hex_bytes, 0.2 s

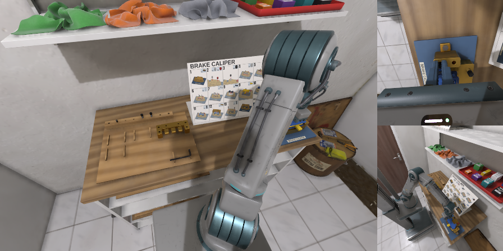R 433 533 478, 0 100 0, -26 0 97, 6. Base. Head -15 49. Camera 611, 0 75 66, 100 0 0

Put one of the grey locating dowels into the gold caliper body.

8008007F37F97FE800D78800800800800800
